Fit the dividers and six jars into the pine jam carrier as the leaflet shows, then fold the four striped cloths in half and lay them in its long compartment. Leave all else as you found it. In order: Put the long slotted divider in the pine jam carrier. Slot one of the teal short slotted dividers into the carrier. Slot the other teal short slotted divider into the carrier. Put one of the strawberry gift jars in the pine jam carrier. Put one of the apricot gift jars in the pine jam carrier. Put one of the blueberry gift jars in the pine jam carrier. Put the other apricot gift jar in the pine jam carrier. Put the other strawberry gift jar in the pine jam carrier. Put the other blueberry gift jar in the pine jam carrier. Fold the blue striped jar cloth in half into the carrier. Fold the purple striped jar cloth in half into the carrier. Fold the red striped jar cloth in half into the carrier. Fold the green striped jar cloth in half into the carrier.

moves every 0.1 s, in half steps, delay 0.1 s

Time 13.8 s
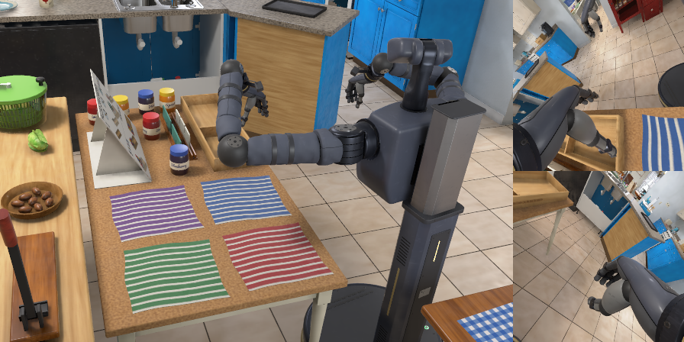C531 R605712733500600501457499590034t515523625i521571625m504571625r488572622l473574609e689686739 L509706675500600500434500425096t515512623i521394624m504394625r487393622l472396602e494690588

R497502503 L498500501 B534500500
B540500500
L498500501 B546500500
B552500500
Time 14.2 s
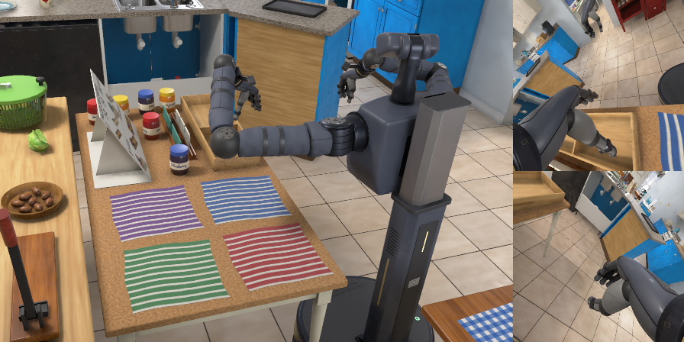C531 R598712746500600501457499590034t515523625i521571625m504571625r488572622l473574609e682686751 L502706688500600500434500425096t515512623i521394624m504394625r487393622l472396602e487690600

B556500500
B560500500
B564500499
B568500499
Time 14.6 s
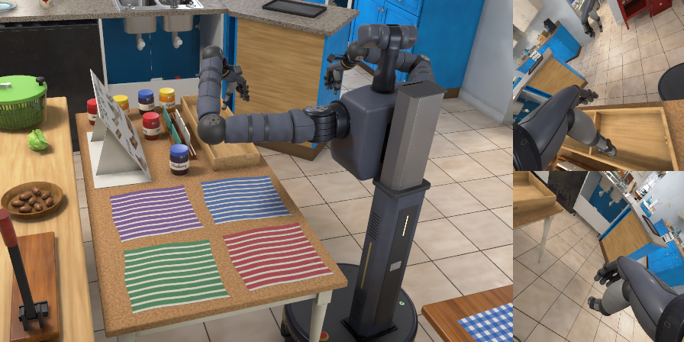C531 R587712767500600501457499590034t515523625i521571625m504571625r488572622l473574609e671686772 L491706709500600500434500425096t515512623i521394624m504394625r487393622l472396602e476690621

B570500499
B572500500
B573500500
B573500499
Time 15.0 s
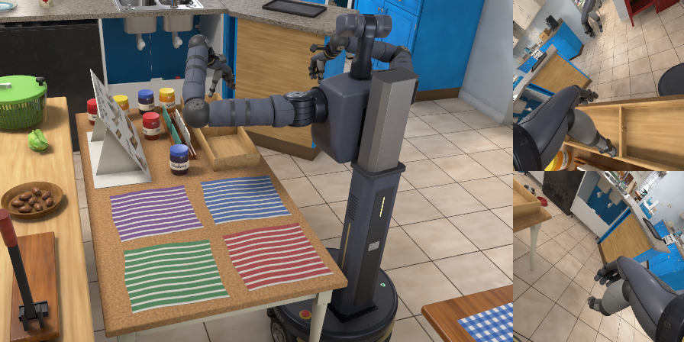C531 R573712794500600500457499590034t515523625i521571625m504571625r488572622l473574609e657686798 L477706735500600500433500425096t515512623i521394624m504394625r487393622l472396602e462690648

B573500499
B572500499
B571500500
B568500500
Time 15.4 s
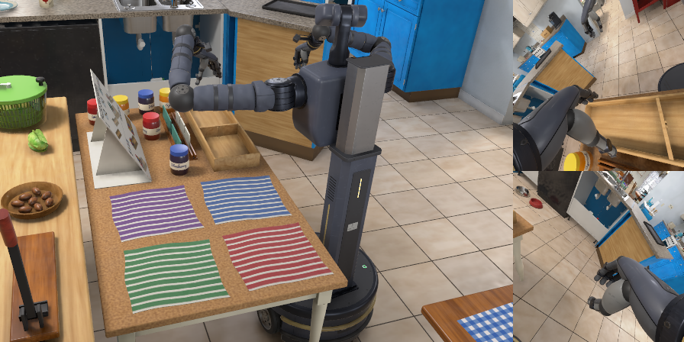C531 R558712821500600500458500591034t515523625i521571625m504571625r488572622l473574609e642686826 L462706763500600500433500425096t515512623i521394624m504394625r487393622l472396602e447690676

B565500500
B562500499
B558500499
B553500499
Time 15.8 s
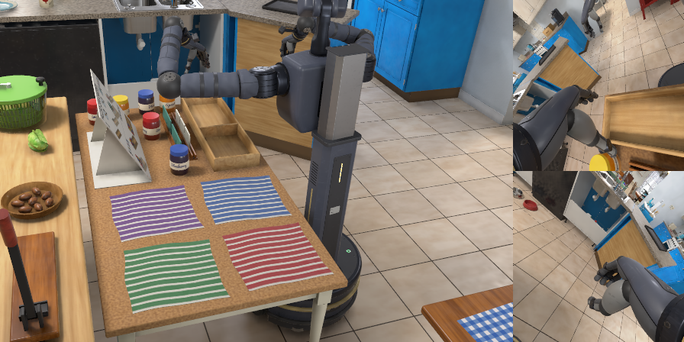C531 R544712846500600500458500591034t515523625i521571625m504571625r488572622l473574609e629686851 L448706788500600500433500426096t515512623i521394624m504394625r487393622l472396602e433690701

B548500500
B542500500
B536500500
B530500500
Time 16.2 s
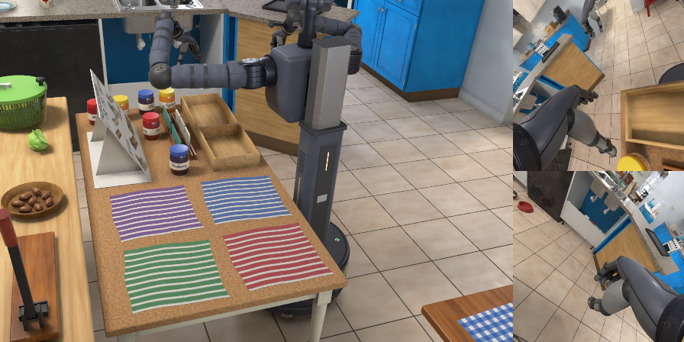C531 R535712865500600500458500591034t515523625i521571625m504571625r488572622l473574609e619686869 L438706807500600500433500426096t515512623i521394624m504394625r487393622l472396602e423690720

B523500500
B516500500
B509500500
hold
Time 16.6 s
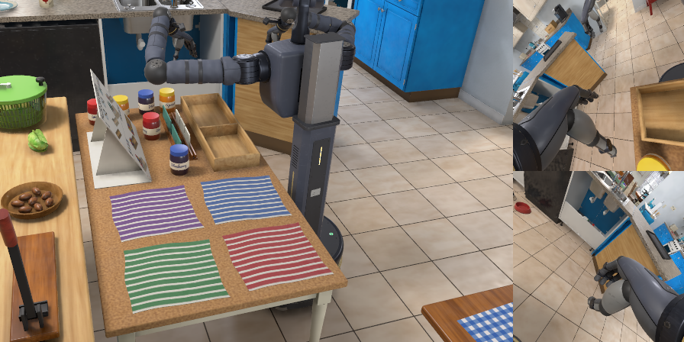C531 R530712875500600500458500591034t515523625i521571625m504571625r488572622l473574609e614686878 L433706817500600500433500426096t515512623i521394624m504394625r487393622l472396602e418690729

B500500505
B500500512
B500500520
B500500527
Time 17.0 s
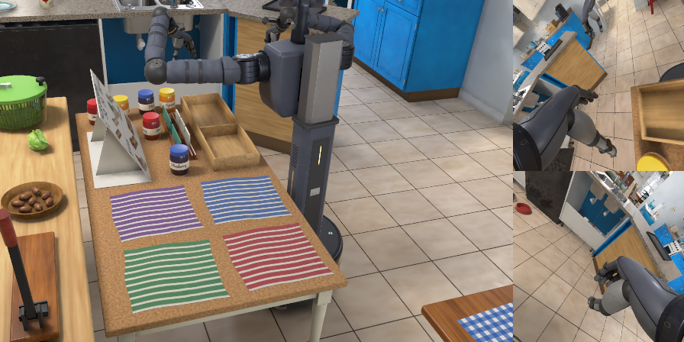C531 R528712875500600500456499590034t515523625i521571625m504571625r488572622l473574609e612686880 L432706815500600500434500425096t515512623i521394624m504394625r487393622l472396602e418690728

L499500498 B500500534
L500500497500498500500 B500500541
R499500498500498500500 L500500497 B500500547
B500500552
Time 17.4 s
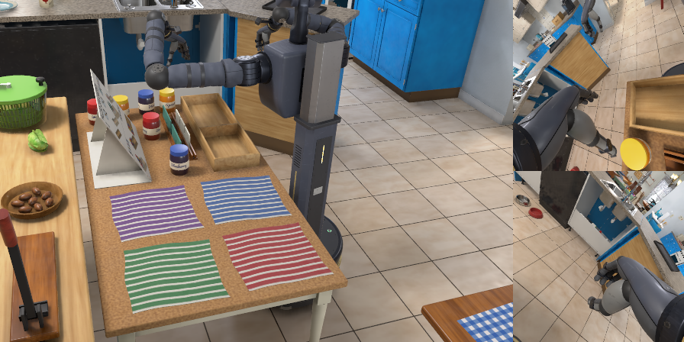C531 R516712871500600500448499585034t515523625i521571625m504571625r488572622l473574609e600686885 L427706803500600500442500418096t515512623i521394624m504394625r487393622l472396602e421690714

B500500558
B500500563
B500500568
L500500497 B500500571
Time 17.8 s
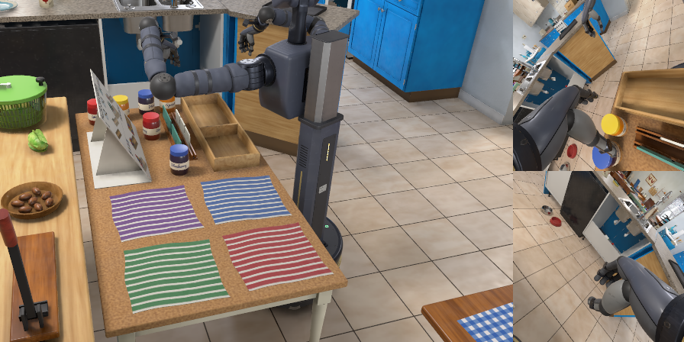C531 R497712863500600500434500575034t515523625i521571625m504571625r488572622l473574609e577686890 L421706780500600500457500410096t515512623i521394624m504394625r487393622l472396602e431690692

R499498498 B500500575
B500500579
B500500582
R502500499 B500500583
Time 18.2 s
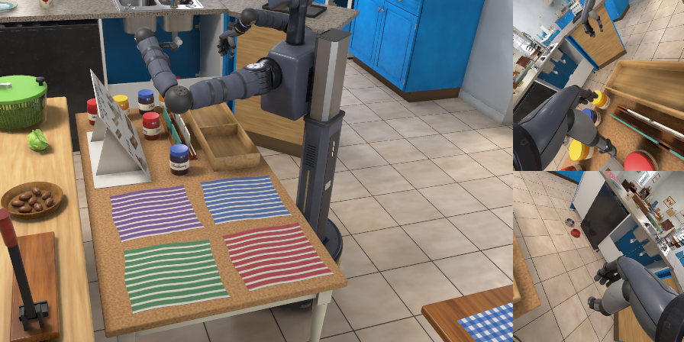C531 R475712847500600500419500558034t515523625i521571625m504571625r488572622l473574609e546686891 L419706749500600500478500402096t515512623i521394624m504394625r487393622l472396602e448690665

B500500584
L500498500 B500500585
B500500586
B500500585
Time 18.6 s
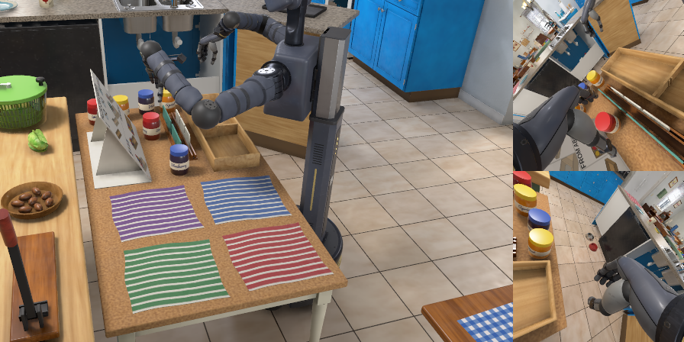C531 R455712823500600500407500536034t515523625i521571625m504571625r488572622l473574609e513686884 L425706715500600500504500400096t515512623i521394624m504394625r487393622l472396602e474690641

B500500584
B500500582
B500500580
B500500577
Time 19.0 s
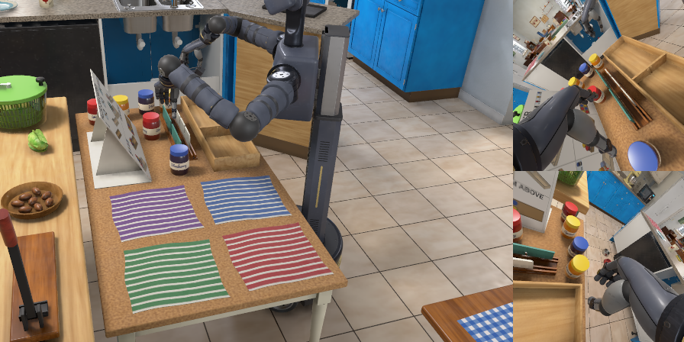C531 R441712795500600500401500511034t515523625i521571625m504571625r488572622l473574609e482686869 L439706683500600500528500404096t515512623i521394624m504394625r487393622l472396602e506690624

B500500573
B500500569
B500500564
B500500559
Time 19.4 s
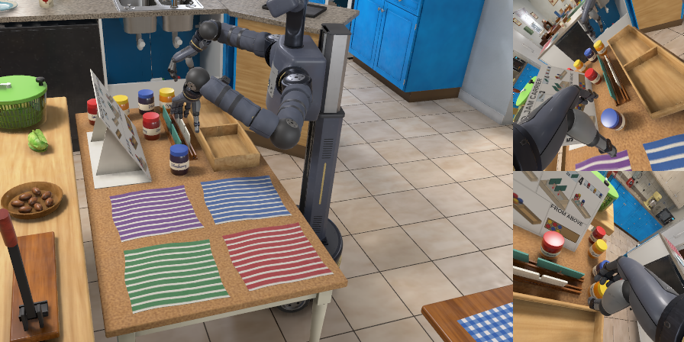C531 R435712769500600500401500489034t515523625i521571625m504571625r488572622l473574609e459686850 L458706659500600500549500413096t515512623i521394624m504394625r487393622l472396602e536690616

B500500554
R500500503 B500500548
L500500503 B500500542
B500500535
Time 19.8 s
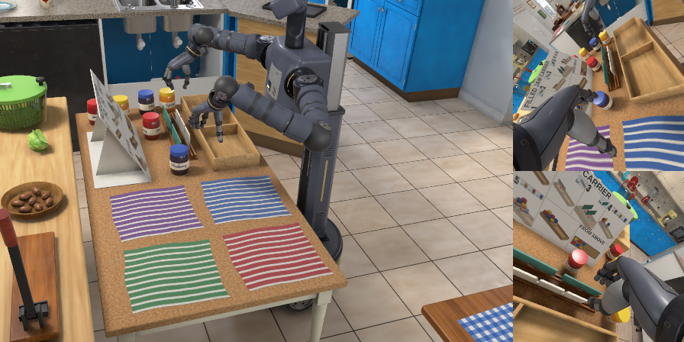C531 R435712749500600500404500473034t515523625i521571625m504571625r488572622l473574609e445686833 L476706644500600500563500422096t515512623i521394624m504394625r487393622l472396602e559690614

B500500529
L498500501 B500500522
B500500515
R500500503 L498500501 B500500507
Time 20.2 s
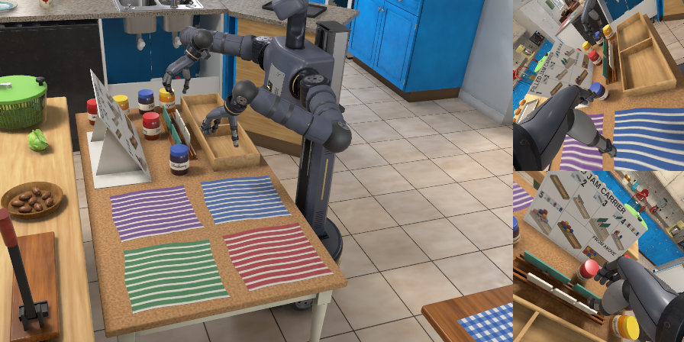C531 R436712738500600500407500464034t515523625i521571625m504571625r488572622l473574609e438686823 L486706637500600500569500428096t515512623i521394624m504394625r487393622l472396602e572690615

L498498501
hold
hold
L500500500
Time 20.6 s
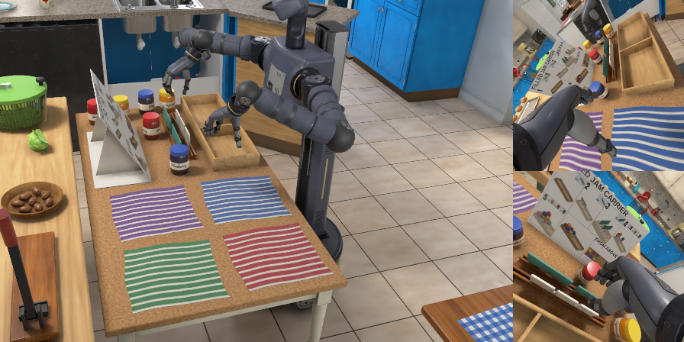C531 R436712737500600500407500463034t515523625i521571625m504571625r488572622l473574609e438686821 L487706637500600500570500429096t515512623i521394624m504394625r487393622l472396602e574690615

hold
hold
R502504499t500504500i500496500m500496500r500496500l500496500
R503512497t500506499i500498500m500498500
R506524495500502500500t500503500i500498500m500497500
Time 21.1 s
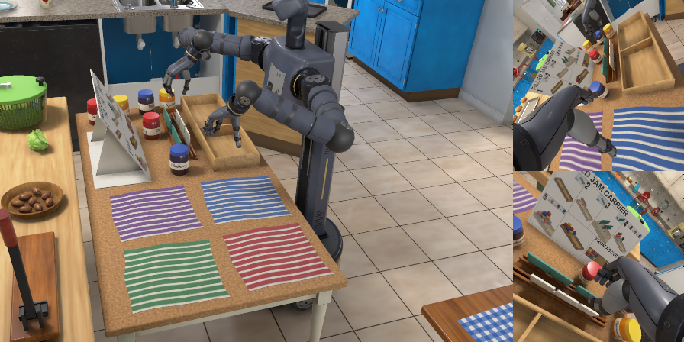C531 R436713737500600500407500463030t515525624i521569625m504569625r488570622l472572609e438686821 L487706637500600500570500429096t515512623i521394624m504394625r487393622l472396602e573690615

R508534493t500506499i500497500
R511546491500502500500t501512497i500493499m500496499
R511556488500502500500t500498500i500499500m500499500
R512562487500504500500
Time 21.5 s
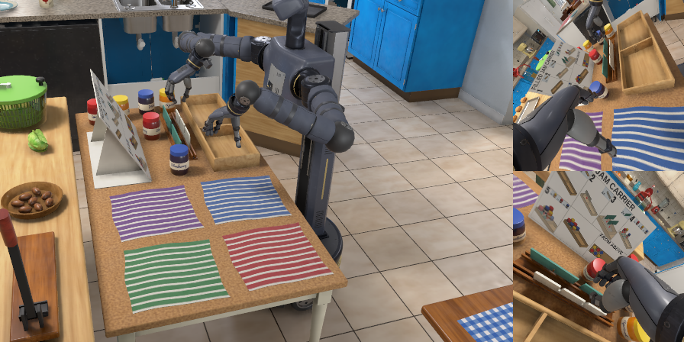C531 R438721735500600500406500465016t516534623i521564625m504566625r488568622l472570609e437690820 L487706637500600500570500429096t515512623i521394624m504394625r487393622l472396602e573690615

R512562487
R509562492500502500500m500501500
R506560495e501526502
R503552497
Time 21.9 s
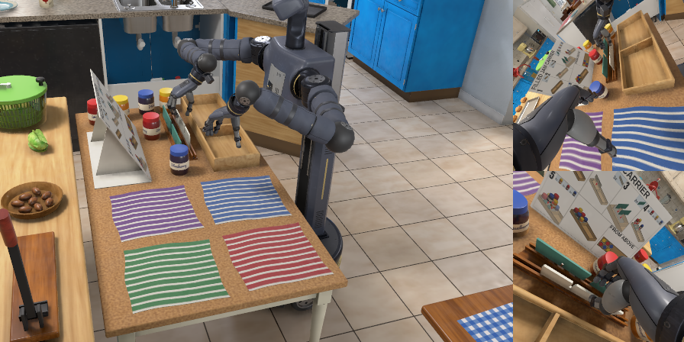C531 R440735733500600500406500467026t515526624i521567625m504567625r488568622l472570609e437697817 L487706637500600500570500429096t515512623i521394624m504394625r487393622l472396602e573690615

R502542499
R500528500
R500516503
R498506501
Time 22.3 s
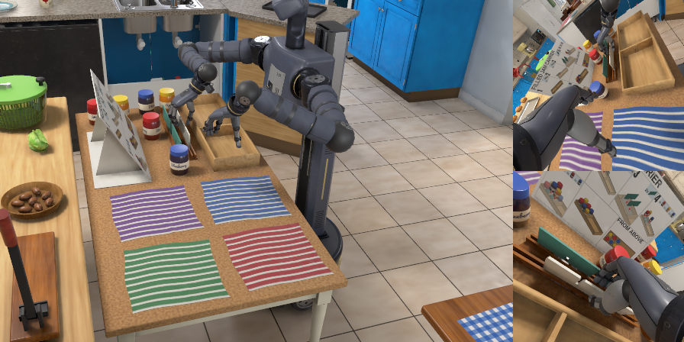C531 R440743732500600500406500466026t515526624i521567625m504567625r488568622l472570609e438701817 L487706637500600500570500429096t515512623i521394624m504394625r487393622l472396602e573690615

R500502500
hold
hold
Rt500503500i500496500m500496500r500495500l500496500
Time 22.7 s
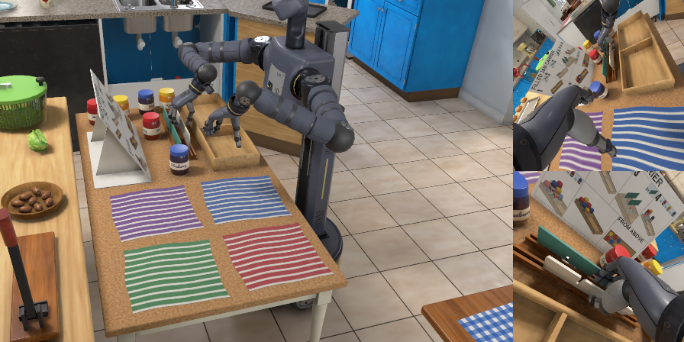C531 R440743732500600500406500467026t515526624i521567625m504567625r488568622l472570609e438702818 L487706637500600500570500429096t515512623i521394624m504394625r487393622l472396602e573690615

Rt500504500m500495500l500495500
Rt500504500i500495500m500495500r500495500l500495500
Rt500504500i500495500m500495500r500495500l500495500
Ri500495500m500495500r500495500l500495500
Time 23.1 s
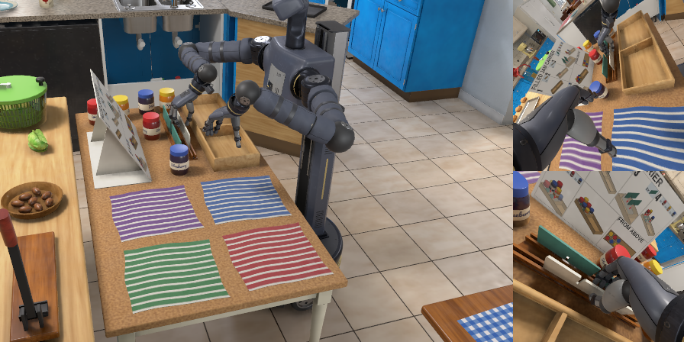C531 R440743733500600500406500467017t515530624i521562625m504562625r488562622l472565609e438702818 L487706637500600500570500429096t515512623i521394624m504394625r487393622l472396602e573690615

Rt500503500i500495500m500495500r500494500l500495500
Rt500503500i500495500m500495500r500494500l500495500
Rt500504500i500495500m500495500r500494500l500495500
Rt500504500i500495500m500495500r500495500l500495500
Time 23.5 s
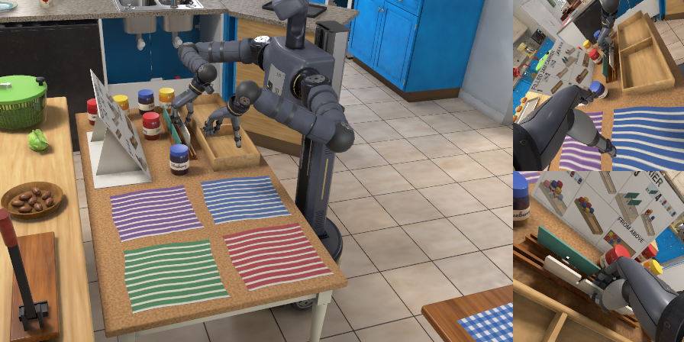C531 R440743732500600500406500467007t515534624i521556626m504556626r488555622l472558609e438702818 L487706637500600500570500429096t515512623i521394624m504394625r487393622l472396602e573690615

Rt500504500i500495500m500496500l500495500
Rt500505499i500497499m500499499r500498499l500494500
Rt501517494i499492496m500497498r500497498
Rt503527488i499487493m500494496r501495498
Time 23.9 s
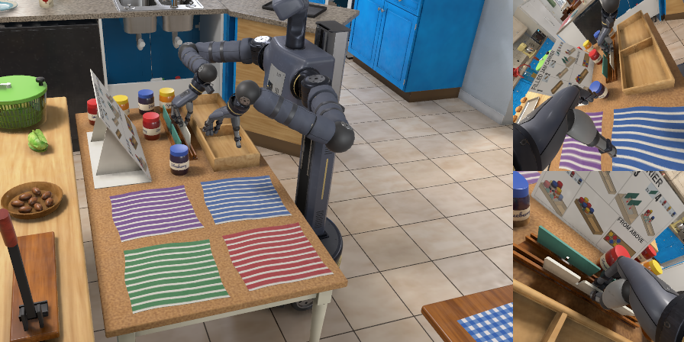C531 R440743732500600500406500466002t515535625i521551626m504553625r487552622l472551609e438702818 L487706637500600500570500429096t515512623i521394624m504394625r487393622l472396602e573690615

Rt504530485i499487492m501493496r501496498
Rt504531486i498483492m501491496l501499500
Rr501495498
Ri497482492m500490496r501495498
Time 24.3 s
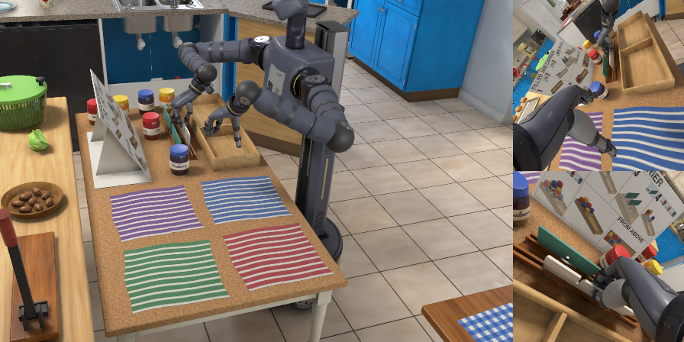C531 R440743733500600500406500466000t516538624i523552626m504552625r488552622l472549609e438702818 L487706637500600500570500429096t515512623i521394624m504394625r487393622l472396602e573690615

hold
hold
R501494502
R501488502
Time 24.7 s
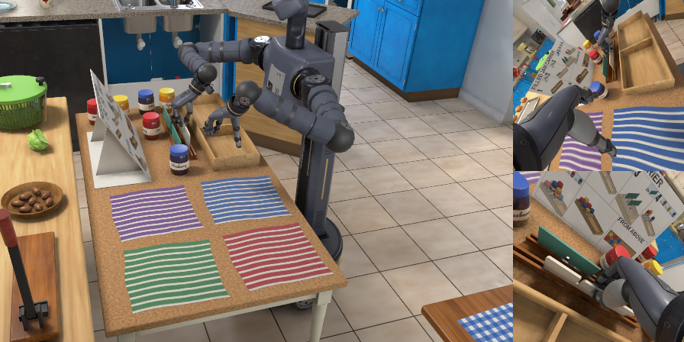C531 R440743732500600500406500466000t515538624i520552626m503552625r488552622l473549609e438702818 L487706637500600500570500429096t515512623i521394624m504394625r487393622l472396602e573690615

R500476500
R500462500
R500448500
R503440500
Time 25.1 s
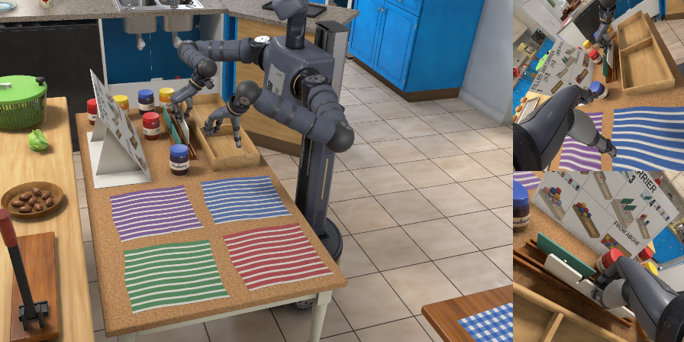C531 R440737733500600500406500466000t516538624i520553626m503551625r488550621l473549609e437699817 L487706637500600500570500429096t515512623i521394624m504394625r487393622l472396602e573690615

R504438499t503529486i499479490r500499499e495462488
R510446494e494460484
R528466483e492456470
R546488473e493452456
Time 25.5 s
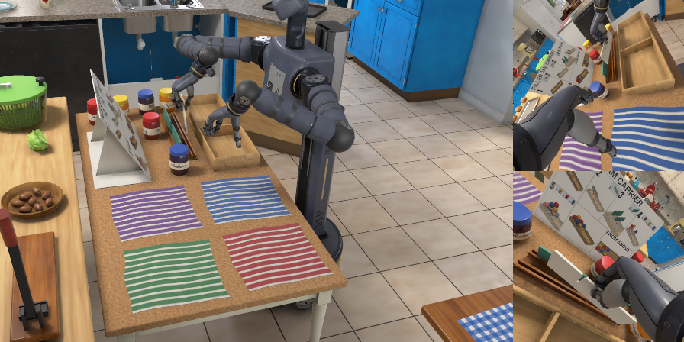C531 R442725732500600500406500467000t516539624i521553626m503551625r488550621l473549609e436692815 L487706637500600500570500429096t515512623i521394624m504394625r487393622l472396602e574689615

R556498467e493448447
R557500465e498438443
R556500467e502436442
R554500468t502529486r500499500e507452435
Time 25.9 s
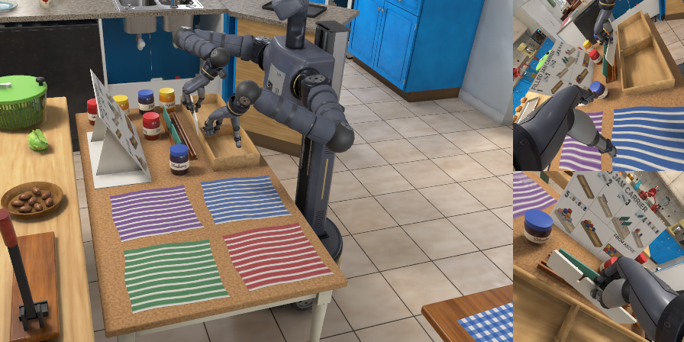C531 R454725725499600500406499466000t516539624i521553626m503551625r488550621l473549609e435681804 L487706637500600500570500429096t515512623i521394624m504394625r487393622l472396602e573690615

R556500467e511452434
R556500467e516454433
R557498468e521450433
R557500468e523460432
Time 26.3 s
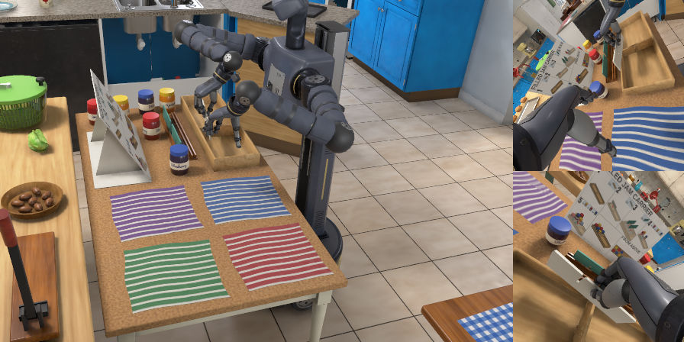C531 R466725718499600500406500467000t516539624i521553626m503551625r488550621l473549609e438670790 L487706637500600500570500429096t515512623i521394624m504394625r487393622l472396602e573690615

R557500468e523476432
R556500467500500497500e530472434
R556498467e537462436
R554500468t501528486e534476438
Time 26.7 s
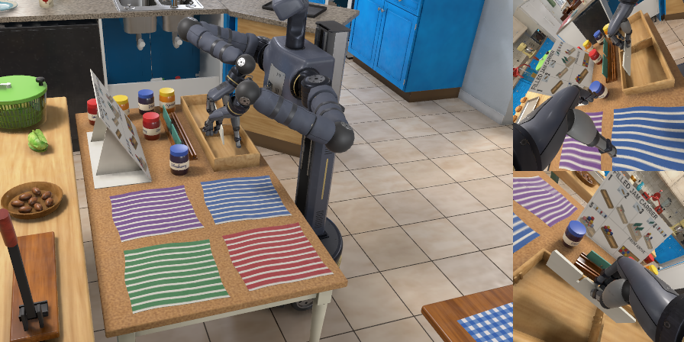C531 R478725710500600500406500467000t516539624i521553626m503551625r488550621l473549609e443662775 L487706637500600500570500429096t515512623i521394624m504394625r487393622l472396602e573690615

R541506477e524494452
R525514486
R509516495
R502512499
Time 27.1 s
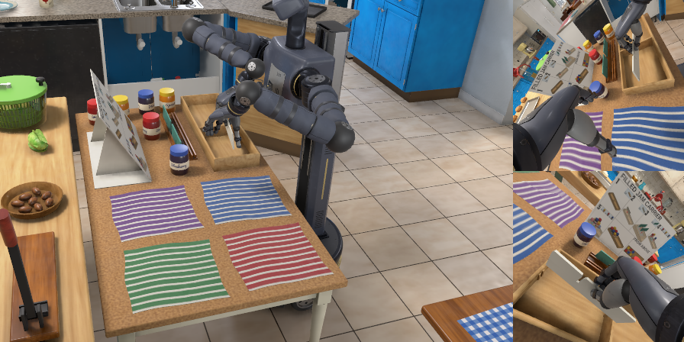C531 R486727706500600500406500467000t516539624i521553626m503551625r488550621l473549609e449659764 L487706637500600500570500429096t515512623i521394624m504394625r487393622l472396602e574689615

R501506502
R501502502
Rm502490495r500499500
hold
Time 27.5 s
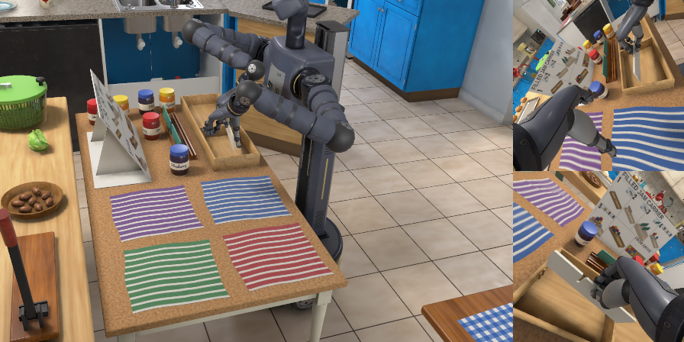C531 R486728706500600500406501467000t516539624i521553626m503551625r488551621l473549609e449660764 L487706637500600500570500429096t515512623i521394624m504394625r487393622l472396602e574689615

hold
R500500500498500501500
R500502500
R500502500498496504500
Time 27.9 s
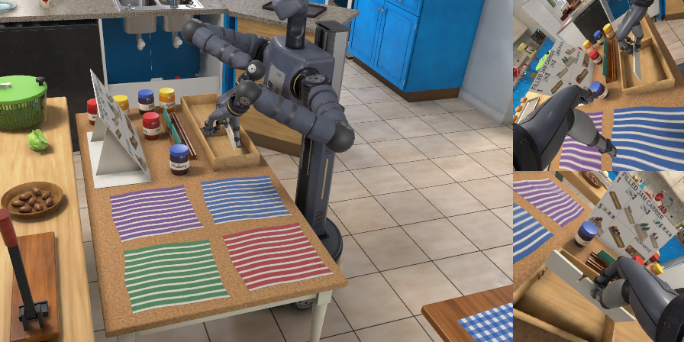C531 R486728706500600500406500467000t516539624i522553626m505552626r487551622l473549609e449661764 L487706637500600500570500429096t515512623i521394624m504394625r487393622l472396602e574689615

R500504500500494506500
R501506502499492508500
R501508502499492508500
R501508502498490507500
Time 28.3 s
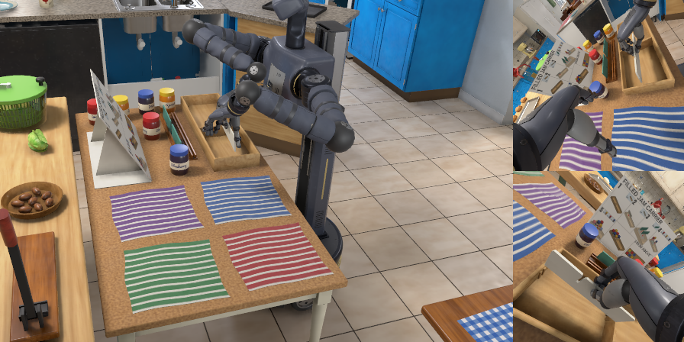C531 R486729706495600499408495462000t516539624i522553626m506552626r487551622l473549609e449660763 L487706637500600500570500429096t515512623i521394624m504394625r487393622l472396602e574689615

R501506502498490507500
R500506503498492507500
R501506502498494507500
R501504502498496504500t500528487i497478489r500497499
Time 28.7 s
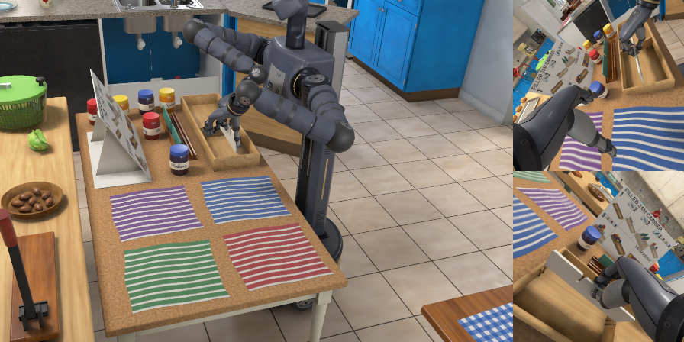C531 R486731706490599497410490457000t516539624i522553626m506552626r487551622l473549609e450660762 L487706637500600500570500429096t515512623i521394624m504394625r487393622l472396602e574689615

R500500500500496503500
hold
hold
hold
R500502500501502502500
